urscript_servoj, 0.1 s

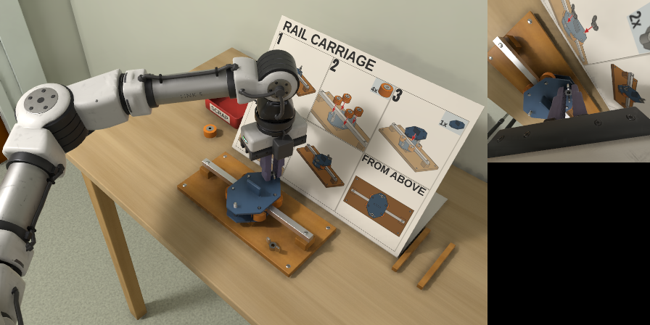R joints -49 100 84 87 -100 -96 68, 799 50 71, 0 0 -100, 96 -29 0, 13. Torso joints 504. Base. Camera 334 -392 748, 47 52 -71, 75 -66 0
servoj([-0.8610, 1.7465, 1.4744, 1.5158, -1.7391, -1.6734, 1.1907])
rq_move(226)
set_torso([0.504])
set_base([0.000, 0.000, 0.0000])

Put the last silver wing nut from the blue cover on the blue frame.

servoj([-0.8611, 1.7752, 1.5006, 1.5130, -1.7679, -1.6507, 0.6648])
rq_move(255)
set_base([0.000, 0.000, 0.0003])
